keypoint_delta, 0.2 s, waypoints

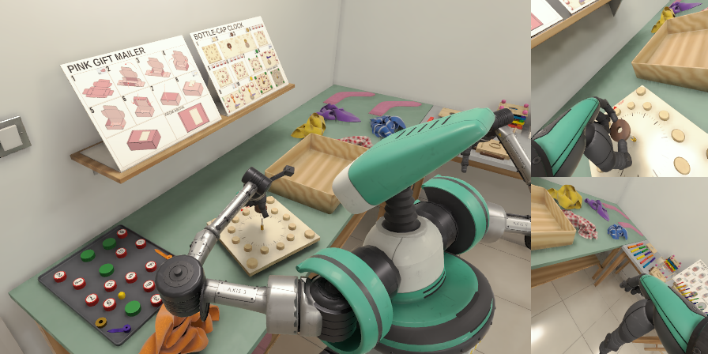R 662 617 1051, -2 100 0, 17 1 99, 96, tips 15 -12 123, 21 106 124, 4 106 125, -13 107 122, -28 104 102. L -12 708 888, 19 98 8, 41 -1 -91, 21, tips 17 -22 107, 17 -71 107, 6 -45 63, -10 -42 56, -22 -42 51. Base. Camera 824, 0 55 84, 100 -1 0

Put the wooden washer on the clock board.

R500499499t500500500 L503512502495500513509500487t501494499i501506498m500500500r501501501l501501501 B500500500
